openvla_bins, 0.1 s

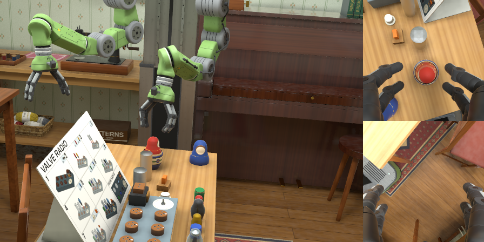R -509 -101 1726, 2 96 26, -77 18 -61, 126, tips 18 -74 147, 18 74 147, -18 74 147, -18 -74 147. L -93 19 1643, -19 98 3, -92 -19 34, 68, tips 18 42 146, 18 -42 147, -18 -42 147, -18 42 147. Base. Camera 759, 6 -94 -35

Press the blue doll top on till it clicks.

128 128 128 128 128 128 255 128 128 128 128 128 128 128 128 128 128 128 128 137 129 132 130 114 122 138 128 128 128 128 128 128 128 128 128 128 128 128 128 128 128
